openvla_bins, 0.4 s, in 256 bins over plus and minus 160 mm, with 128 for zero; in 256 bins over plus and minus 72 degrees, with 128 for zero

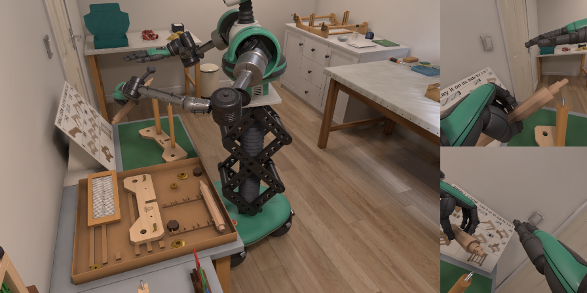R -317 -322 1340, -46 78 41, -87 -32 -38, 29, tips 56 104 74, 27 143 97, 5 153 102, -18 145 98, -39 121 88. L -357 -191 1255, 5 38 92, 81 52 -26, 23, tips 15 -27 124, 21 -65 126, 4 -65 125, -12 -64 122, -27 -62 110. Base. Camera 750, 0 -84 -54

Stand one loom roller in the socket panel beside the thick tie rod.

128 128 128 128 128 128 78 128 128 128 128 128 128 128 128 128 128 128 128 128 128 128 131 118 153 148 143 113 22 128 128 128 128 128 128 128 128 128 128 128 128 128 128 128 128 128 128
